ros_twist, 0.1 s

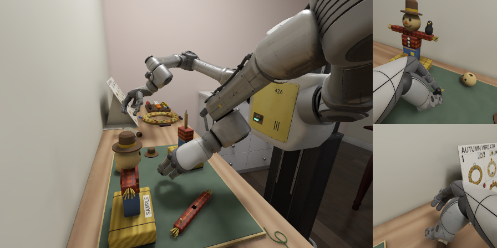R 657 -306 938, 39 33 -86, 65 -76 0, 50, tips 13 18 134, 26 84 136, 7 83 136, -11 43 71. L 570 94 861, 39 -57 -73, -82 -57 0, 5, tips 16 -36 134, 17 -66 135, 7 -47 73, -11 -44 65. Base. Camera 665 553 1156, -31 -90 -31, -95 31 3

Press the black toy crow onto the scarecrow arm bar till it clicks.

right_twist: {linear: {x: 0.000, y: 0.000, z: 0.000}, angular: {x: 0.00, y: 0.00, z: 0.00}}
right_gripper: {position: 0.050}
right_thumb: {thumb_x: 0.000, thumb_y: 0.000, thumb_z: 0.000}
right_index: {index_x: 0.000, index_y: 0.000, index_z: 0.000}
right_middle: {middle_x: 0.000, middle_y: 0.000, middle_z: 0.000}
right_ring: {ring_x: 0.000, ring_y: 0.000, ring_z: 0.000}
left_twist: {linear: {x: -0.001, y: 0.193, z: 0.042}, angular: {x: 0.02, y: -0.01, z: 0.03}}
left_gripper: {position: 0.000}
left_thumb: {thumb_x: 0.000, thumb_y: 0.000, thumb_z: 0.000}
left_index: {index_x: 0.000, index_y: 0.000, index_z: 0.000}
left_middle: {middle_x: 0.000, middle_y: 0.000, middle_z: -0.014}
left_ring: {ring_x: 0.000, ring_y: -0.006, ring_z: -0.014}
cmd_vel: {linear: {x: 0.000, y: 0.000}, angular: {z: 0.00}}
